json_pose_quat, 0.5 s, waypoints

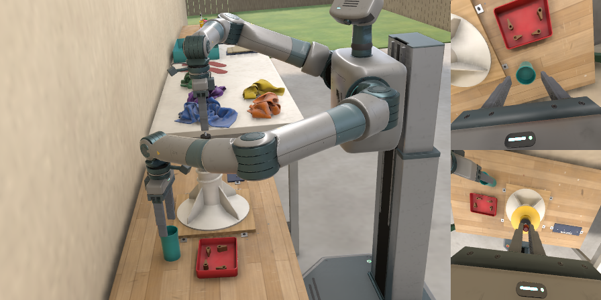R 574 33 340, 0 0 -100, 3 -100 0, 15. L 705 265 121, 0 0 -100, 17 99 0, 82. Base. Camera 495 1434 869, 1 -91 -41, -100 2 -8
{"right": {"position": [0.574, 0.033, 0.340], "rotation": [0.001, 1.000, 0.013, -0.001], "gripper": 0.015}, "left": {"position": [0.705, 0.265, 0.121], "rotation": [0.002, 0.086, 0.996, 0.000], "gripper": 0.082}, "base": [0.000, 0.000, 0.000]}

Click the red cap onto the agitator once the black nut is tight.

{"right": {"position": [0.574, 0.033, 0.329], "rotation": [0.000, 1.000, 0.013, -0.001], "gripper": 0.000}, "left": {"position": [0.704, 0.265, 0.079]}}
